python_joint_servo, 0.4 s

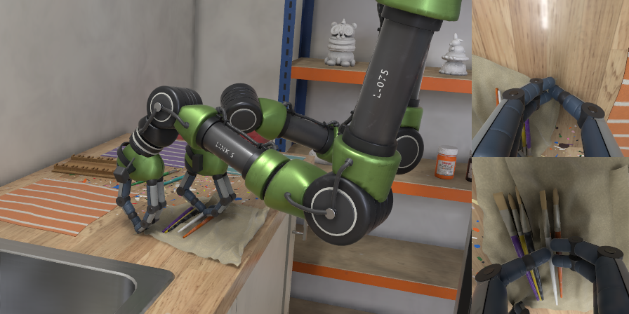R joints -35 -2 113 -25 -80 -141, 441 -25 920, -2 0 -100, -99 11 2, 0, tips 0 -8 129, 12 8 131, -12 9 131. L joints -18 4 107 -10 -73 -166, 526 91 931, -2 0 -100, 100 -7 -2, 0, tips 0 6 146, 12 -2 148, -12 -4 148. Torso joints 697. Base. Camera 86 950 1330, 28 -92 -27, -95 -30 5
right.servo_j([-0.607, -0.040, 1.964, -0.434, -1.396, -2.466])
right.gripper.move(0.000)
right.move_thumb(0.000, -0.008, 0.129)
right.move_index(0.012, 0.008, 0.131)
right.move_middle(-0.012, 0.009, 0.131)
left.servo_j([-0.321, 0.073, 1.870, -0.167, -1.279, -2.897])
left.gripper.move(0.000)
left.move_thumb(0.000, 0.006, 0.146)
left.move_index(0.012, -0.002, 0.148)
left.move_middle(-0.012, -0.004, 0.148)
torso.move(0.697)
base.move(0.000, 0.000, 0.000)

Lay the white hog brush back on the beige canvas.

right.gripper.move(0.005)
right.move_thumb(0.000, -0.013, 0.129)
right.move_index(0.012, 0.012, 0.131)
right.move_middle(-0.012, 0.013, 0.130)
left.move_thumb(0.000, -0.012, 0.137)
left.move_index(0.012, 0.013, 0.140)
left.move_middle(-0.012, 0.011, 0.140)
